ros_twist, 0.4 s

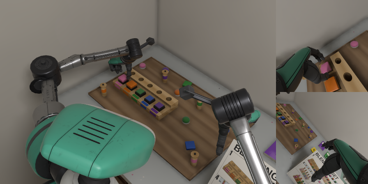R 418 -112 360, 0 -1 -100, 91 42 0, 96, tips 15 -12 123, 21 106 124, 4 106 125, -13 107 122, -28 104 102. L 503 533 77, 4 1 -100, 13 -99 0, 44, tips 15 -17 124, 24 -76 125, 7 -77 125, -10 -42 58, -21 -40 53. Base. Camera -60 -443 1009, 40 61 -68, 83 -56 -2

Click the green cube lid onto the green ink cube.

right_twist: {linear: {x: 0.000, y: 0.000, z: 0.000}, angular: {x: 0.00, y: 0.00, z: 0.00}}
right_gripper: {position: 0.096}
right_thumb: {thumb_x: 0.000, thumb_y: 0.000, thumb_z: 0.000}
right_index: {index_x: 0.000, index_y: 0.000, index_z: 0.000}
right_middle: {middle_x: 0.000, middle_y: 0.000, middle_z: 0.000}
right_ring: {ring_x: 0.000, ring_y: 0.000, ring_z: 0.000}
right_little: {little_x: 0.000, little_y: 0.000, little_z: 0.000}
left_twist: {linear: {x: 0.116, y: -0.081, z: 0.092}, angular: {x: 0.00, y: 0.03, z: -0.62}}
left_gripper: {position: 0.043}
left_thumb: {thumb_x: 0.000, thumb_y: -0.002, thumb_z: 0.000}
left_index: {index_x: 0.000, index_y: 0.000, index_z: 0.000}
left_middle: {middle_x: 0.000, middle_y: 0.002, middle_z: 0.000}
left_ring: {ring_x: 0.000, ring_y: 0.000, ring_z: 0.008}
left_little: {little_x: -0.001, little_y: 0.001, little_z: 0.008}
cmd_vel: {linear: {x: 0.000, y: 0.000}, angular: {z: 0.000}}
